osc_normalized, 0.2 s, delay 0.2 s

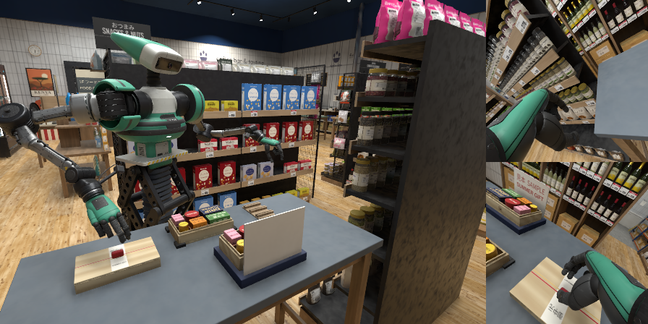R 254 -403 102, 15 21 -97, 94 -33 7, 29, tips 15 24 125, 24 69 125, 6 69 125, -10 40 66, -21 39 60. L 444 415 186, 35 0 -94, -94 2 -35, 27, tips 15 -18 125, 15 -76 126, 6 -43 74, -10 -40 66, -21 -39 59. Base. Camera 892 -828 518, -45 85 -26, 88 47 1

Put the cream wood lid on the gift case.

[-0.002, -0.015, -0.006, 0.013, 0.000, -0.027, 0.39, 0.000, 0.000, 0.000, 0.000, 0.000, 0.000, 0.000, 0.000, 0.000, 0.000, 0.000, 0.000, 0.000, 0.000, 0.000, 0.000, 0.000, 0.000, 0.000, 0.000, 0.000, 0.43, 0.000, 0.000, 0.000, 0.000, 0.000, 0.000, 0.000, 0.000, 0.000, 0.000, 0.000, 0.000, 0.000, 0.000, 0.000, 0.000, 0.000, 0.000]
